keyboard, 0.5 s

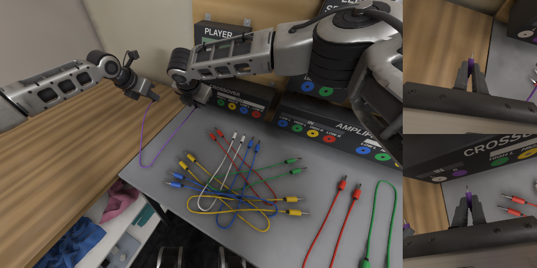R -13 353 451, 15 88 45, 87 10 -49, 10. L -180 358 498, 35 82 46, 86 -9 -51, 10. Base. Head 0 49. Camera 1244, 0 75 66, 100 0 0

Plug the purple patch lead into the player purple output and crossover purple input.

R> d35 r103 s11 i6 j11 x10 L> d88 r4 s33 k6 l1 x10
